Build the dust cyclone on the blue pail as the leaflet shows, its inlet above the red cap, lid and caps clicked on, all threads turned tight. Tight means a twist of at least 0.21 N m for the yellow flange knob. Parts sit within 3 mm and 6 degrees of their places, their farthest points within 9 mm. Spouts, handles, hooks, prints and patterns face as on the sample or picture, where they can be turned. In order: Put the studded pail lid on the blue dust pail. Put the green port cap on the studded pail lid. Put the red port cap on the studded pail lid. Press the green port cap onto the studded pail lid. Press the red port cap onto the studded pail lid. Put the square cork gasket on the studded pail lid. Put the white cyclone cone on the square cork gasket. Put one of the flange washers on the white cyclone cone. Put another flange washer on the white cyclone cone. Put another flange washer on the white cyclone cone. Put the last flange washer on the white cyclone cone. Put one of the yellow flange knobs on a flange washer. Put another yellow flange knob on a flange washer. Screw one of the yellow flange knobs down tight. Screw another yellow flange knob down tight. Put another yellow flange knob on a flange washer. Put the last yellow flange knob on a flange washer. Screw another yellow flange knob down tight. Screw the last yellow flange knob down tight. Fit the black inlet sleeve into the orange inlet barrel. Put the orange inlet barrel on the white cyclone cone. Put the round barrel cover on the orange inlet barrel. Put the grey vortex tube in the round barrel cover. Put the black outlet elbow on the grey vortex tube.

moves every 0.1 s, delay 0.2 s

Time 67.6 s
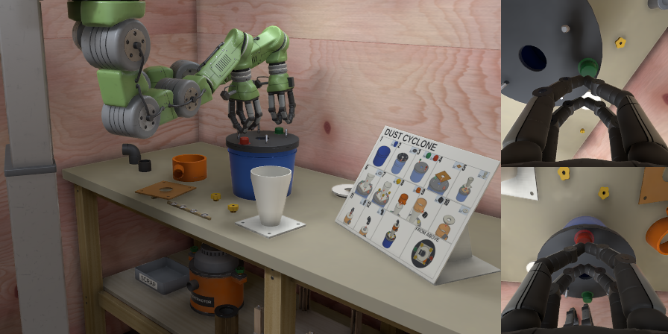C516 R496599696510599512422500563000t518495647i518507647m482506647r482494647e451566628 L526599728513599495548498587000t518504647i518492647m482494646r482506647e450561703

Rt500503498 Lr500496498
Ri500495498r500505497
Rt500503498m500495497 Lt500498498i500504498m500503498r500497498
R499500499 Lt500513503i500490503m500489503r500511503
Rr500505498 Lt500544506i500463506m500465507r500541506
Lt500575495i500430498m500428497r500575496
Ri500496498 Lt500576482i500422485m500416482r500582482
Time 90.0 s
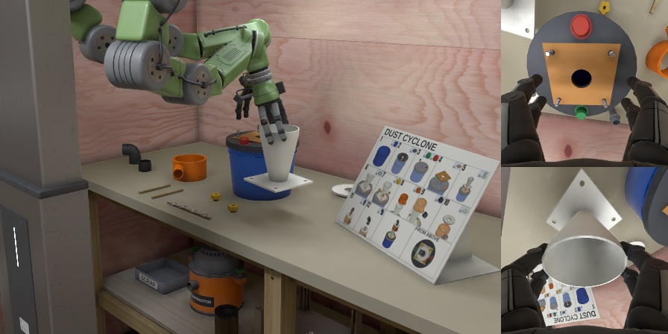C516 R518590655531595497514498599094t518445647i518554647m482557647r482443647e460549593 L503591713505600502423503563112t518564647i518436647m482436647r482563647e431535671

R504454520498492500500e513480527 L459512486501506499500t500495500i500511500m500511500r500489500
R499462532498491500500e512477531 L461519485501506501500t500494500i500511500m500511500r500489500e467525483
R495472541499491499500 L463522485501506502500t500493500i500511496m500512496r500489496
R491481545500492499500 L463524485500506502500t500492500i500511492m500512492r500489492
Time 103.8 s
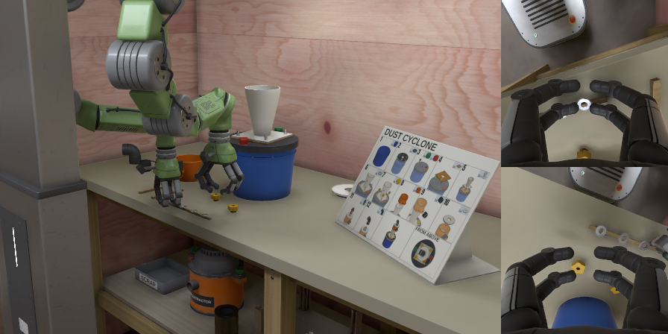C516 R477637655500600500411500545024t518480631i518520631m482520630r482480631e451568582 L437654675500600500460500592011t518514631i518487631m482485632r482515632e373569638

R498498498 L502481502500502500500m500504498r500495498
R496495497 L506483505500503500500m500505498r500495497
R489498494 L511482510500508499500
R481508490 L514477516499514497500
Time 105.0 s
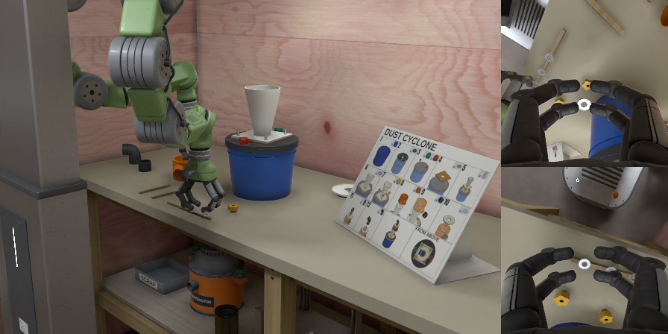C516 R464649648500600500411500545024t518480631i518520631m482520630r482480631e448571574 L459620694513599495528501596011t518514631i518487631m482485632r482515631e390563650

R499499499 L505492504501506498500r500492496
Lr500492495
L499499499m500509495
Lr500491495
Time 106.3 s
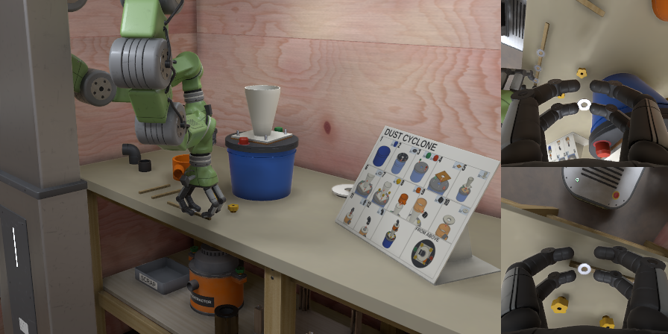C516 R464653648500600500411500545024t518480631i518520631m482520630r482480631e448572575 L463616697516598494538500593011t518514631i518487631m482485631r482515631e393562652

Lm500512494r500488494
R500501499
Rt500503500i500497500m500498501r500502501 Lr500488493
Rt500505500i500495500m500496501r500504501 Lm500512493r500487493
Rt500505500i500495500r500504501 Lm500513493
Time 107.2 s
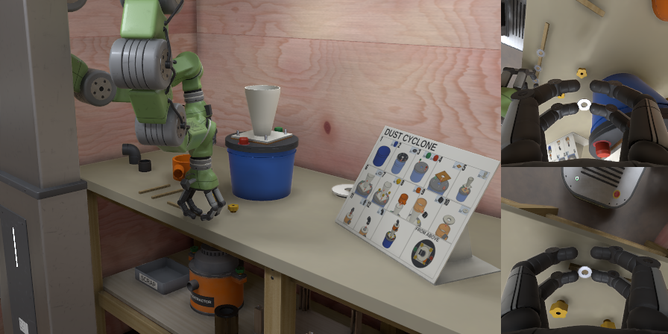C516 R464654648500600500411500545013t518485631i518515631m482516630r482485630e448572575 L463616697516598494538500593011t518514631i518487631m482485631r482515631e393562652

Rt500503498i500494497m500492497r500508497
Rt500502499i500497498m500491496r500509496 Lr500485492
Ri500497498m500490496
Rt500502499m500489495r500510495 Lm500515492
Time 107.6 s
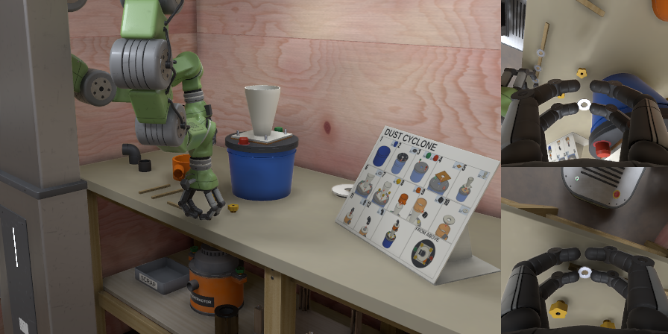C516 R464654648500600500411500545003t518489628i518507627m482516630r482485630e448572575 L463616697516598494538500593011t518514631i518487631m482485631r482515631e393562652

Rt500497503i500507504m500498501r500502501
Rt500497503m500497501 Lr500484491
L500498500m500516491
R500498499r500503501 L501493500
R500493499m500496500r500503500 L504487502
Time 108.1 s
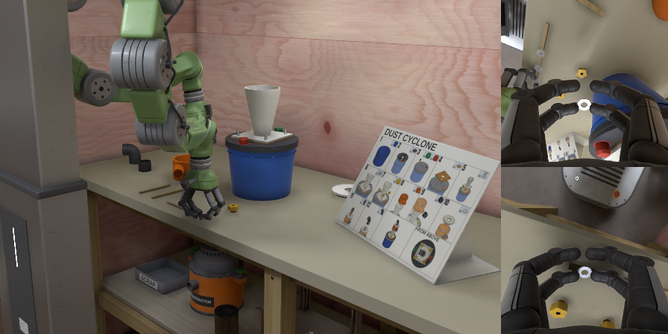C516 R464654648500600500411500545009t518487630i518512630m482516631r482485631e448572575 L463616697516598494538500593011t518514631i518487631m482485631r482515631e393562653

R500485499 L514479508
R500477500m500496499r500504498 L524474515m500517490r500483490
R505467504500497500500m500496498 L532472521
R511459509501494500500 L536475524
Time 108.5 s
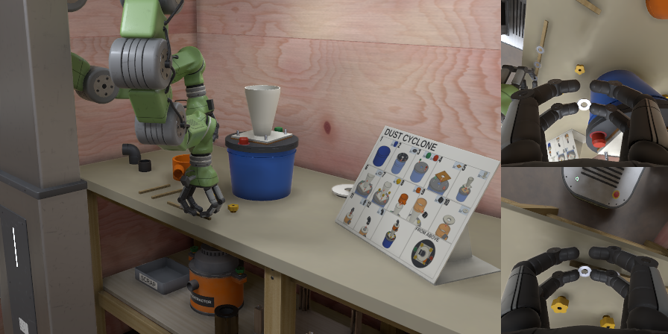C516 R464650648500600500411500545011t518487630i518513630m482515632r482485632e448571574 L467610700516598494538500593011t518514631i518487631m482485631r482515631e399558657

R519457516502490501500m500495497r500505497 L535483524
R524460521502487501500 L529493520m500518490
R527462524502486501500 L518503512m500518489r500482489
R528463525503485500500r500505496 L507510505
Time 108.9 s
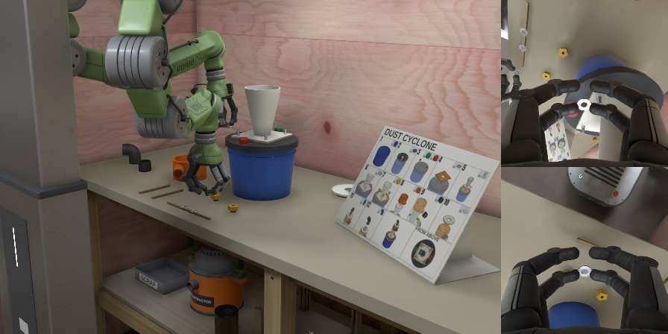C516 R469635652499600502407499537011t518487630i518513630m482515632r482485632e449568577 L480601709516599493538500592011t518514631i518487631m482485631r482515631e410552666

R529464525503484500500m500494496r500506496 L501508500
R530465525503484500500 Lm500519489
R531466527504484500500
R532468528504484499500m500493496 L499500499m500519488r500481488
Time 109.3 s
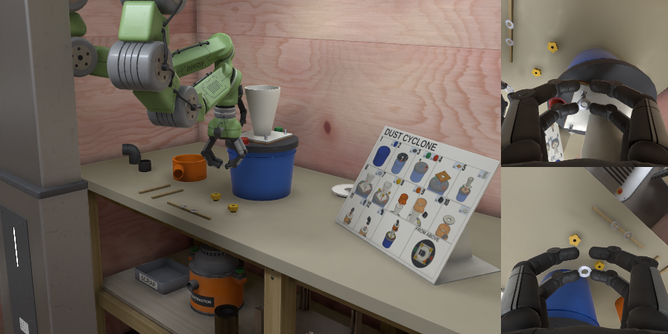C516 R483617665497600506401496512011t518487630i518513630m482515632r482485631e456562592 L486604712516598494538500593011t518514631i518487631m482485631r482515631e415551669

R533470528504483499500r500507496
R534471529504483499500
R534475529504483499500m500492495 Lm500520488
R532481528505483499500r500508496 Lr500480487
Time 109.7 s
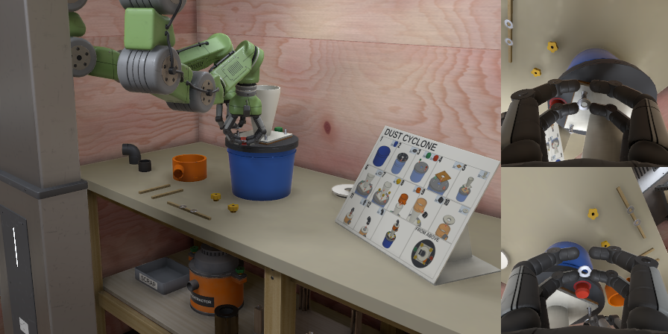C516 R498604678495599511401497486011t518487630i518513630m482515631r482485631e466554605 L486604712516598494538500593011t518514631i518487631m482485631r482515631e415551669

R526496522504486499500 Lm500520487
R519510516503490498500m500491495
R510516508502495498500r500509496
R503514502 Lm500521487
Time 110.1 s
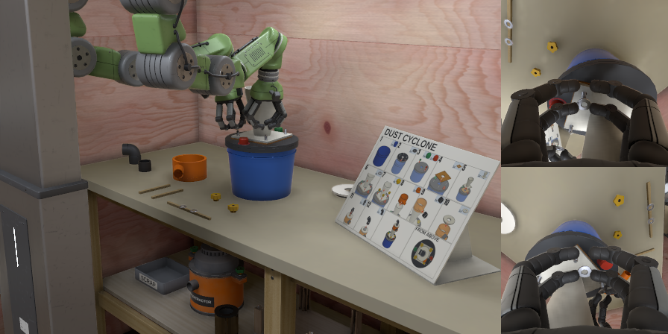C516 R510598688493599514406498465011t518487630i518513630m482515631r482485631e474549614 L486604712516598494538500593011t518514631i518487631m482485631r482515631e415551669

R499509499501500500500 Lm500521486r500479486
Rm500490495r500510495
hold
hold
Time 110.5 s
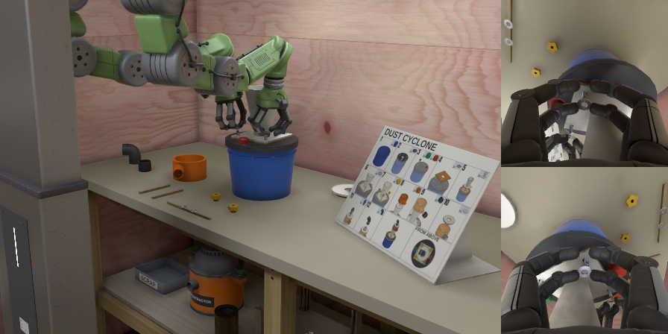C516 R513604691493599515408499461011t518487630i518513630m482515631r482485631e476551616 L486604712516598494538500593011t518514631i518487631m482485631r482515631e414551669

Rr500511494 L500500499m500522486
Rm500489494 L500501499m500522485r500478485
L499502498
Rr500512494 L499503498
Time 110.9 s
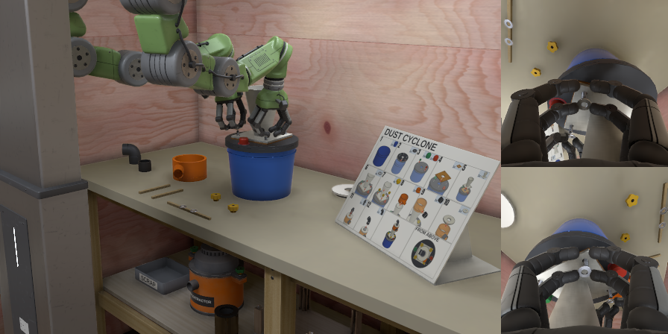C516 R513604691493599516408500461011t518487630i518513630m482515631r482485631e476551616 L486604712516598494538500593011t518514631i518487631m482485631r482515631e415551669

L499503499
Rm500488494 L499503499m500523485
Rr500513493 L499503499m500523484r500477485
L499504499
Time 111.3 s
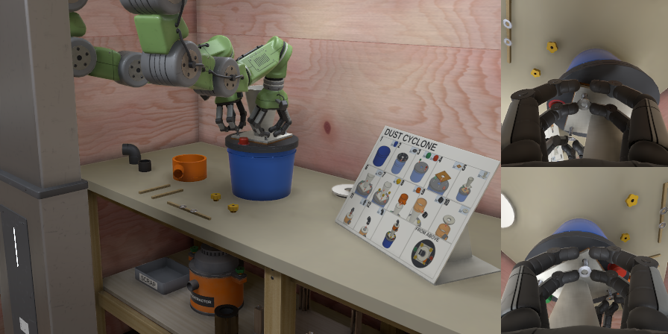C516 R512604691493599516408500461011t518487630i518513630m482515631r482485631e476551616 L486605712517598494538500593011t518514631i518487631m482485631r482515631e414552669

Lr500477484
Rm500487493 L498504499499500501500m500523484
Rr500514492 Lr500476484
Lm500524484
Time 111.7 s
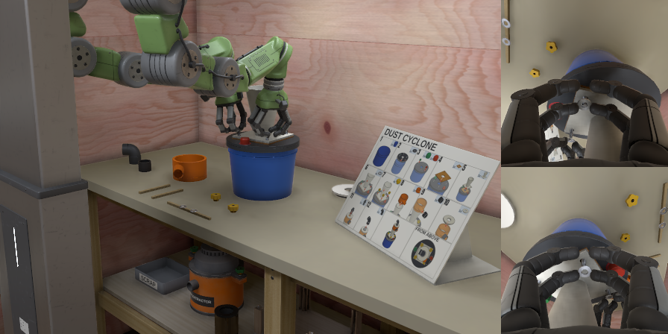C516 R513604691493599516408500461011t518487630i518513630m482515631r482485631e476551616 L486607712516598493538500593011t518514631i518487631m482485631r482515631e414552669

Rm500486493 Lr500476483
Lm500524483
L498502499
Rm500486492r500515491 L499504499t500503500i500497500m500521484r500478483
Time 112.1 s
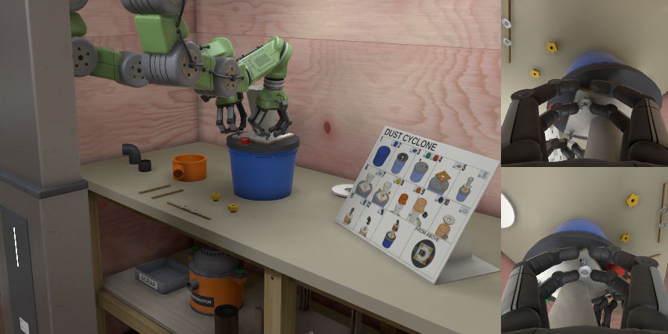C516 R513604691493599516408500461011t518487630i518513630m482515631r482485631e476551616 L486607712516598493538501593011t518514631i518487631m482485631r482515631e415552669

Rm500485492 L498505499t500509500i500491500m500515486r500484485
L498504499t500503500i500497500m500519485r500480484
Rm500485491 L498503499t500505500i500494500m500513487r500485486
Rr500516491 Lt500506500i500493500m500509490r500489488
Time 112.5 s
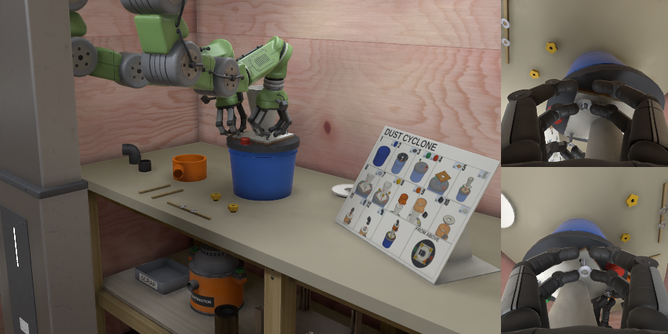C516 R513604691493599516408500461011t518487630i518513630m482515631r482485631e476551616 L486609712516598493538501593023t518520631i518481631m482485629r482516629e415553669

Lm500507491r500491489
Rm500484490r500516490 Lm500506494r500492492
Lm500505496r500494494
Rr500517490 Lm500503499r500495497
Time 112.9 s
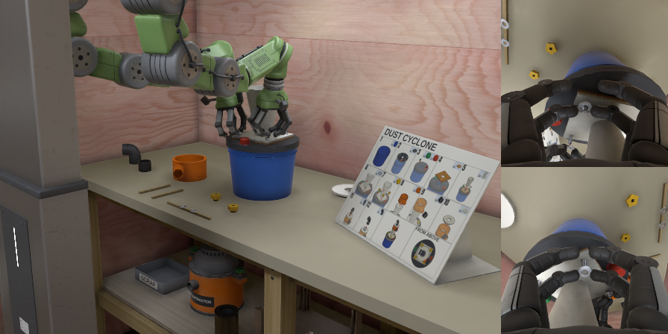C516 R513604691493599516408500461011t518487630i518513630m482515631r482485631e476551616 L486609712516599493538501593034t518525631i518475631m482484625r482517625e415553669

L499498499m500501500r500497498
Lm500500501r500498500
Rm500483489r500517489 Lm500498502r500500501
Lm500496503r500502503
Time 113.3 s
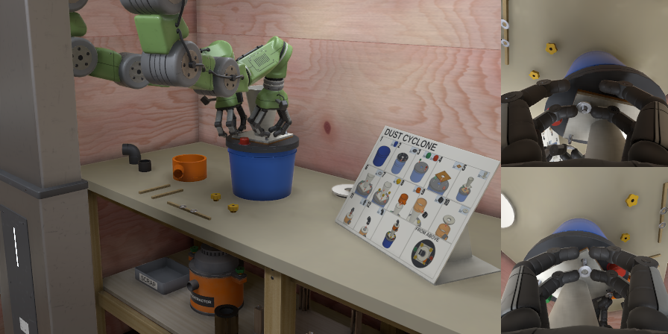C516 R512604691493599516408500461011t518487630i518513630m482515631r482485631e476551616 L486609712516599493538501593036t518526631i518474631m482484625r482516624e415553669

Rr500518489 Lm500494504r500505504
Rm500482489 Lm500493504r500508505
Lm500494502r500507503
Rm500482488r500518488 Lr500505502
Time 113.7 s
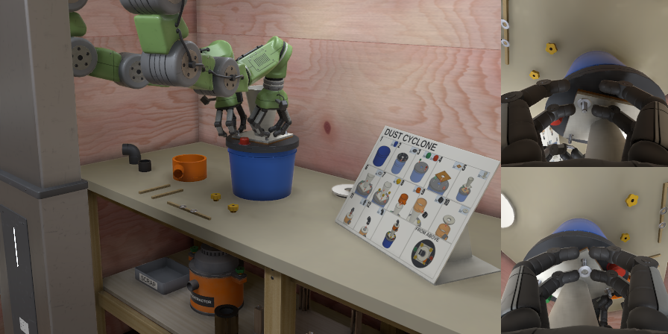C516 R512604691493599516408500461011t518487630i518513630m482515631r482485631e476551616 L486609712516598493538501593036t518526631i518474631m482478630r482520629e415553669

Rr500519488
hold
Rm500481488
hold
Rm500481487
Rr500520487
L499498499
R499499499500503500500m500480487 L499494499
R498498498500507499500 L499489499
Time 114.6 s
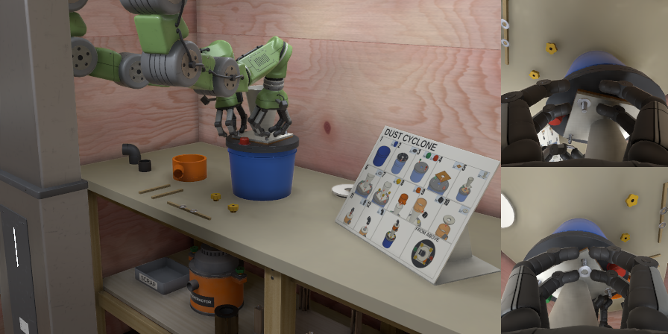C516 R512604691493599516408500461011t518487630i518513630m482515631r482485631e476551616 L486609712516598493538501593036t518526631i518474631m482475630r482525630e415553669

R497498498500513499500m500480486r500521486 L498488499
R496499498501516500500 L496490497500499500500
R497499498501514500500 L490493494500496500500
R498500498500509500500m500479486e499505500 L482498490500493500500t500495500i500503500m500502500r500497500e495500497
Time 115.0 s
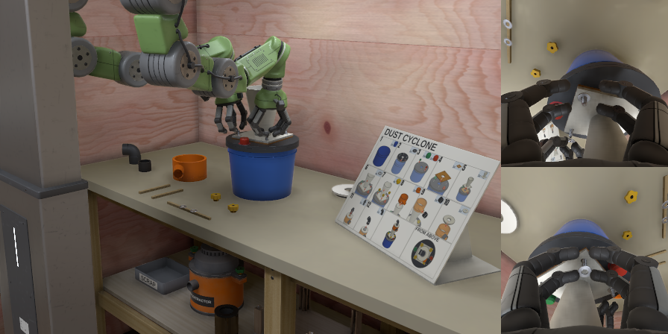C516 R512604691496599517403500474011t518487630i518513630m482515631r482485631e474552614 L485605712516598493538501593036t518526631i518474631m482475630r482525630e414551669

R498499499500505500500m500479485 L474505485500488500500i500505500m500505500r500495500
R499499499r500522485 L467511480500482500500i500505500r500496500
L466518476499477502500t500498498i500504498m500504498r500496498
L468525474498474504500t500501500i500501500m500501500r500499500
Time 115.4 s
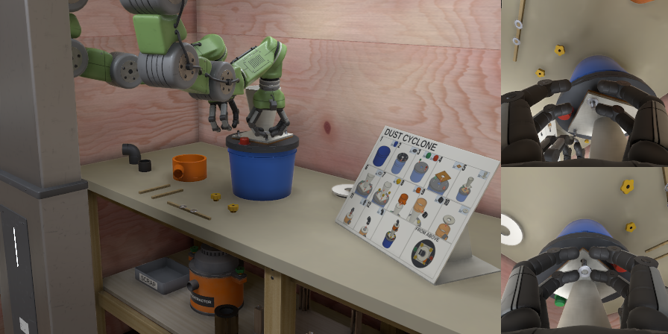C516 R511604690498598517401500486011t518487630i518513630m482515631r482485631e473553614 L479605708516599495527501596030t518522631i518476631m482476630r482523630e408553664

Rm500478485 L473531472498474506500t500500499i500504499m500504499r500496499
L477534472498475507500t500496498i500509497m500509497r500491497
Rm500478484r500523484 L480537472499478508500t500499500i500501500m500501500r500499500
L482537474499483508500i500497501m500497501r500503501
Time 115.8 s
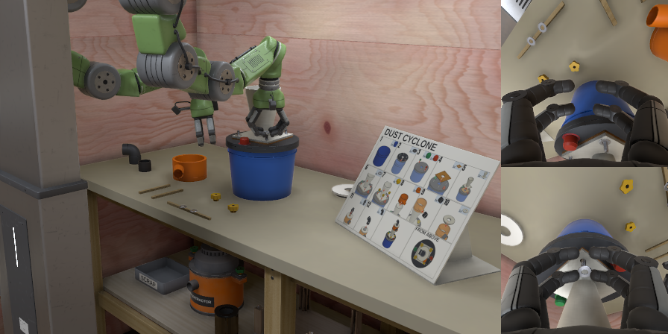C516 R511604690498598517401500486011t518487630i518513630m482515631r482485631e473553614 L463617696511599499485503599024t518521630i518481630m482481629r482519630e393559651

L484535477499488506500t500502502m500495503
Rm500477484 L487530482500493504500
L491523489500497503500r500502501
Rm500477483r500523483 L496514495500499501500
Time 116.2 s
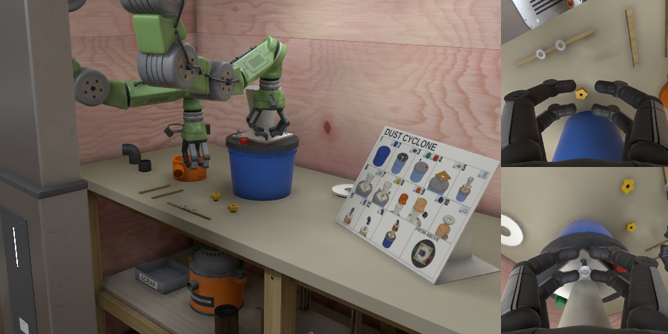C516 R511604690498598517401500486011t518487630i518513630m482515631r482485631e473553614 L457631687502600500463501593023t518520630i518481630m482481630r482519630e389562647

Rr500524483 L499506498
hold
hold
R499500500
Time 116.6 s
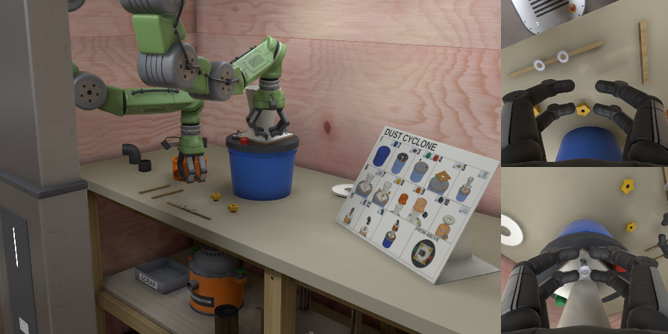C516 R511604690498598517401500486011t518487630i518513630m482515631r482485631e473553614 L454639684500600500461500592025t518521631i518480630m482480631r482520631e388564646

R499501500m500476482r500524482
R500502500r500525482
R500502500
R500503499
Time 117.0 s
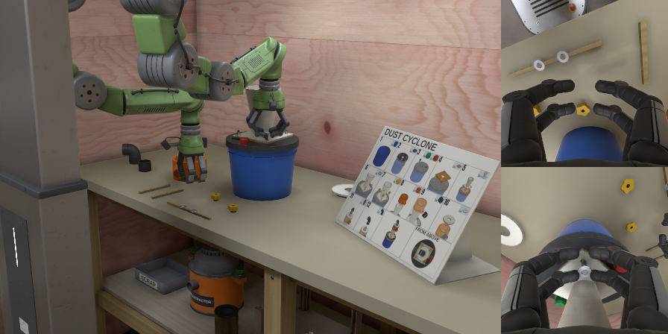C516 R511605691498598517401500486011t518487630i518513630m482515631r482485631e473553614 L454639684500600500461500592025t518521631i518480630m482480631r482520631e388564646

R499503499r500525481
R499504499
R499505499m500475481
Rr500526481
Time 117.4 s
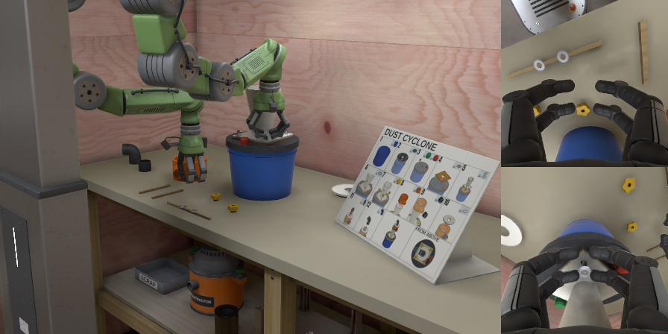C516 R511605691498598518401500486011t518487630i518513630m482515631r482485631e473553614 L454638684500600500461500592025t518521631i518480630m482480631r482520631e388564646

hold
hold
Rm500474481
hold
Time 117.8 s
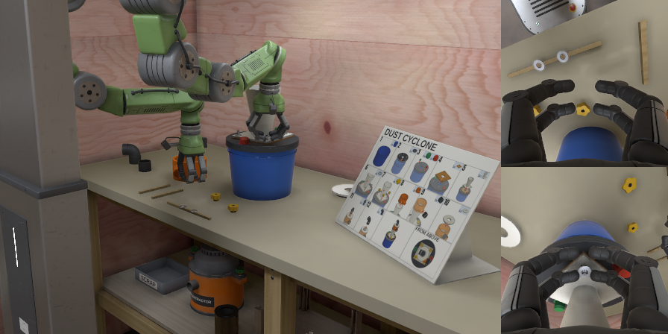C516 R511607691498598517401500486011t518487630i518513630m482515631r482485631e473554614 L454639684500600500461500592025t518521631i518480630m482480631r482520631e388564646

Rr500527480 L499500499
hold
R499499498
Rm500473480
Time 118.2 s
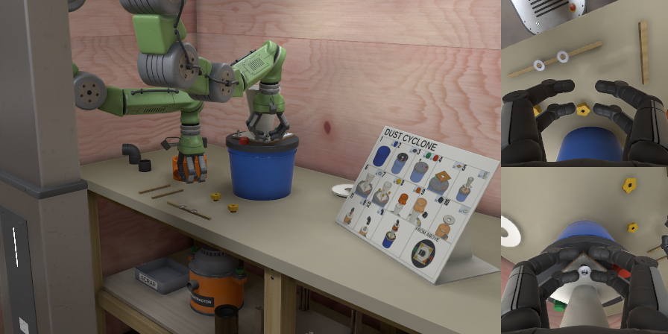C516 R511607691498598517401500486011t518487630i518513630m482515631r482485631e473554614 L454639684500600500461500592025t518521631i518480630m482480631r482520631e388564646

hold
hold
R499501499
R499504499t500497500i500503500m500476481r500524480
R500505499t500491500i500509500m500482484r500518483
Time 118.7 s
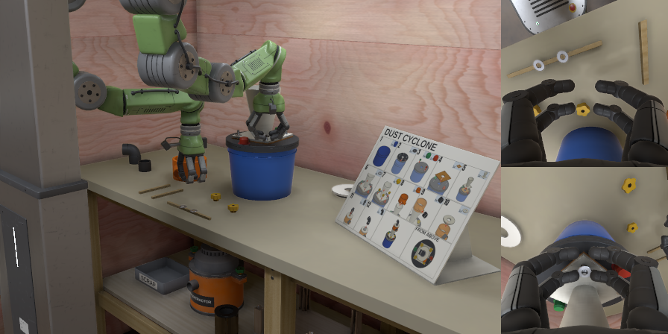C516 R511607691498598517401500486011t518487630i518513630m482515631r482485631e473554614 L454639684500600500461500592025t518521631i518480630m482480631r482520631e388564646

R500504499t500497500i500503500m500478482r500522481
Rt500494500i500506500m500484485r500517484
Rt500494500i500507500m500487487r500513487
Rm500489488r500511488
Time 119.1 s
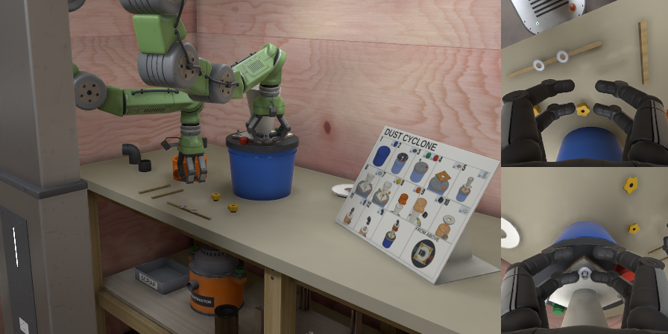C516 R511609691498598517401500486022t518481631i518519630m482516629r482484628e473555614 L454639684500600500461500592025t518521631i518480630m482480631r482520631e388564646

Rm500490490r500510491
Rm500491492r500508493
Rm500493495r500507496
Rm500494496r500505497
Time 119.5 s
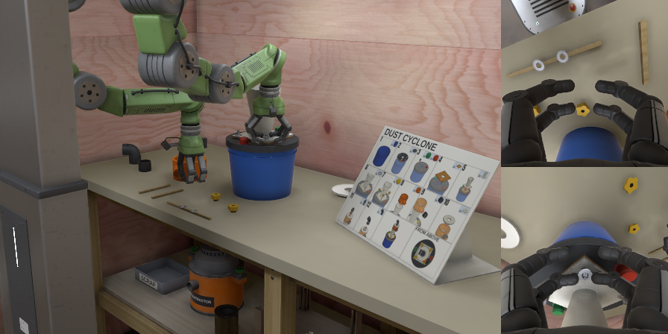C516 R511609691498598517401500486035t518475631i518525630m482517625r482484624e473555614 L454639684500600500461500592025t518521631i518480630m482480631r482520631e388564646

Rm500496498r500504499
Rm500497500r500502501
Rm500499501r500500502
Rm500501502r500498503
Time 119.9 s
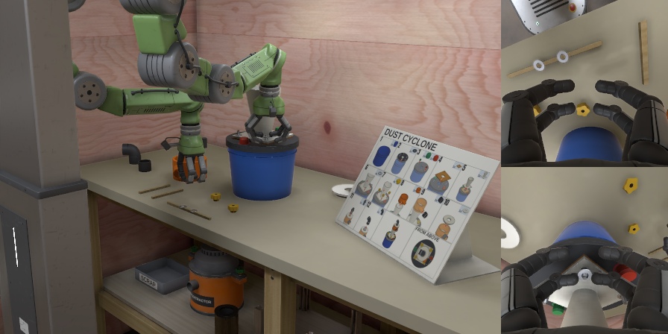C516 R511609691498598517401500486035t518474631i518526630m482516625r482484625e473555614 L454639684500600500461500592025t518521631i518480630m482480631r482520631e388564646

Rm500503502r500497503
Rm500507504r500494504
Rm500508504r500493503
Rr500494502
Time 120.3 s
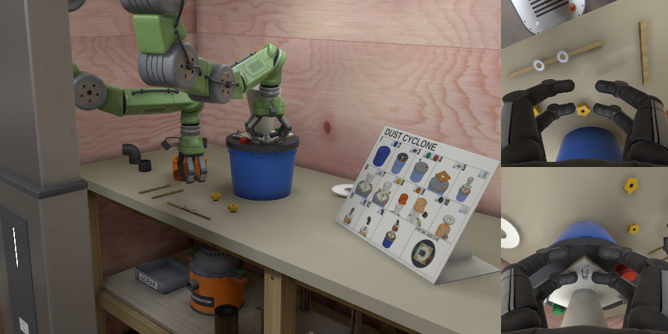C516 R511609691498598517401500486035t518474631i518526630m482519628r482481629e473555614 L454639684500600500461500592025t518521631i518480630m482480631r482520631e388564646

hold
hold
Rm500501500r500499500
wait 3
R499494499 L497501495
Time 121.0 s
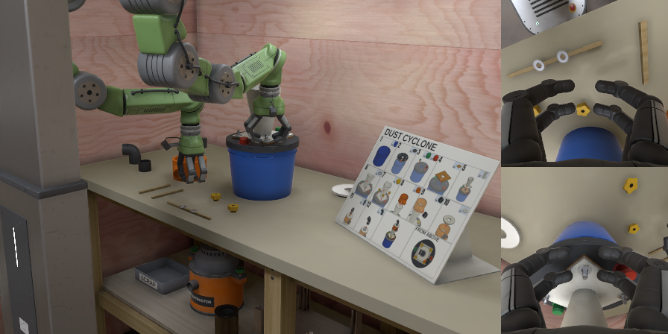C516 R511609691498598517401500486035t518474631i518526630m482525630r482475631e473555614 L454639684500600500461500592025t518521631i518480630m482480631r482520631e388564646

R499488499 L494504490
R498487497 L489509483
R497490495t500503500i500497500m500497500r500503500 L484514476
R492496487500501500500t500505500i500495500m500495500r500505500 L482516472
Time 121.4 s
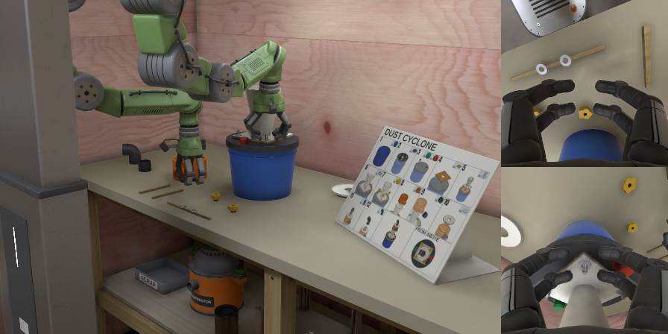C516 R511605690498598517401500486035t518474631i518526630m482525630r482475631e473554613 L452641680500600500461500592025t518521631i518480630m482480631r482520631e385564644

R487501479499503501500 L483515473
R482506472499504501500t500501499i500497499m500497499r500503499 L488512480
R478510469499504501500t500504497i500492496m500492496r500508496 L493508488
R476515469500504501500t500498500i500499500m500499500r500501500 L496504494
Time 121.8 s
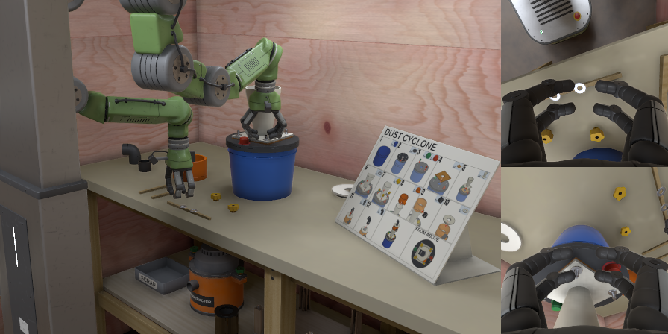C516 R506605682498599517400500490026t518479630i518521630m482521630r482479630e468557606 L445647670500600500461500592025t518521631i518480630m482480631r482520631e377565640

R475518471500504502500t500501500i500495499m500495499r500505499
R474520474499504502500t500499502i500503502m500504502r500496502
R474522477500504501500
R475524478500503501500
